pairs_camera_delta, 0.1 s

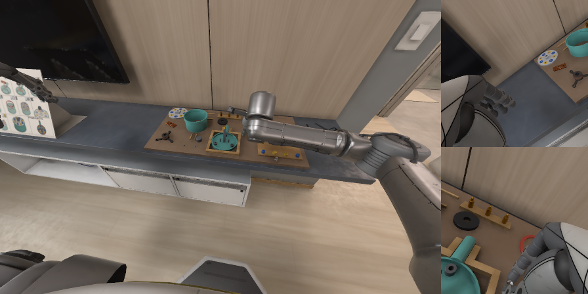R 107 -67 658, -14 64 75, 28 -70 65, 0, tips 17 40 134, 18 63 135, 7 47 72, -11 44 63. L -495 -96 375, 0 70 71, -15 70 -70, 104, tips 9 10 133, 25 -112 135, 7 -113 135, -11 -113 131. Base. Head 9 45. Camera 481, 0 -70 -71

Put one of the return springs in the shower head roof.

R: position x=-45 y=+8 z=-19 rotation rx=-0.2 ry=+0.2 rz=+0.1 thumb thumb_x=+1 thumb_y=+12 thumb_z=-3 index index_x=+2 index_y=-11 index_z=-4 middle middle_x=+0 middle_y=+0 middle_z=-2 ring ring_x=+0 ring_y=+0 ring_z=-2 | L: position x=+0 y=+0 z=+0 rotation rx=+0.1 ry=+0.0 rz=+0.0 | base forward=+0 left=+0 turn_left=+0.0
